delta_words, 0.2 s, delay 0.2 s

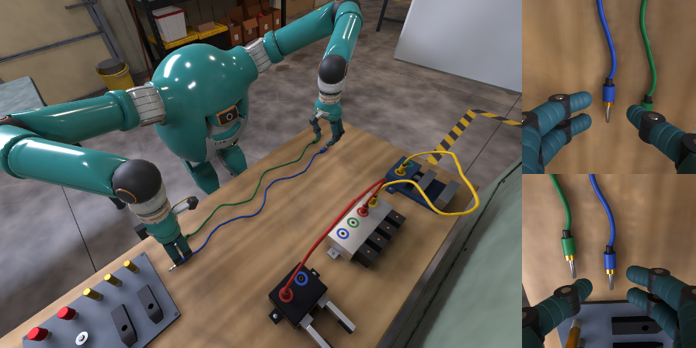R -236 514 235, -6 100 -5, 67 1 -74, 31, tips 0 -24 146, 12 24 146, -12 24 147. L 182 518 614, 5 100 3, -66 1 75, 32, tips 0 25 145, 12 -24 147, -12 -24 147. Base. Camera 586, -5 75 66, 100 6 0

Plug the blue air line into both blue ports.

R right 4 down 42 away 2 tipaway 0 close 20t500516496i500489498m500488498 L right 2 down 40 tipaway 1 close 19t500485496i500512497m500512497 B500500500
